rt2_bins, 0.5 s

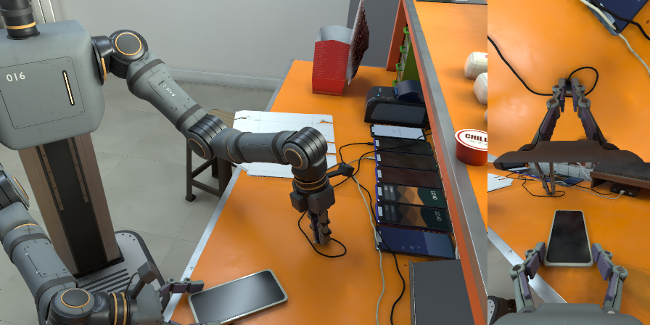R 655 145 16, 12 92 -38, 99 -13 0, 83. L 616 444 21, 10 21 -97, 99 -1 10, 10. Camera 1100 -26 650, -72 41 -56, 50 87 0

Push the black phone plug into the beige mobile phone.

0 128 128 136 128 128 128 78 152 86 138 129 138 116 255
